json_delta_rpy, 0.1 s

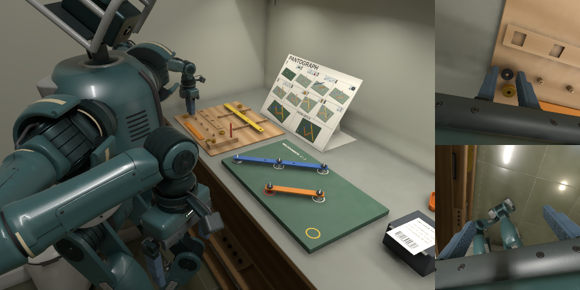R 311 -312 231, -1 0 -100, -38 -92 0, 110. L 15 662 30, 0 0 -100, 69 -72 0, 30. Base. Camera 466 -663 676, -20 83 -52, 97 22 -3

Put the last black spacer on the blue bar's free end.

{"left": {"grip": 0.00}}
